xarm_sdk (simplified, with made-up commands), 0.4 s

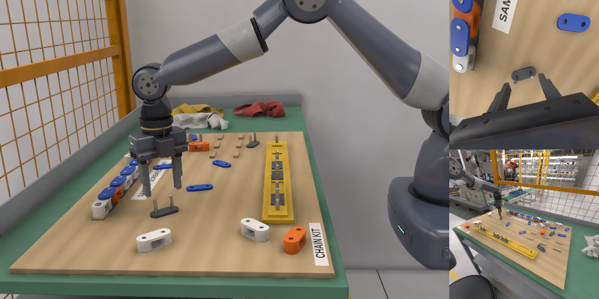R 654 24 74, 0 -1 -100, -79 -62 0, 59. Base. Camera 403 907 422, 12 -95 -29, -99 -11 -5
arm.set_servo_cartesian([653.7, 24.1, 73.9, 179.9, -0.3, -51.9])
arm.set_gripper_position(460)
base.move(0.0, 0.0, 0.0)

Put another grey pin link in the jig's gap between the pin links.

arm.set_servo_cartesian([654.3, 25.3, 37.3, 180.3, -0.4, -51.4])
base.move(-0.2, 0.1, 0.0)
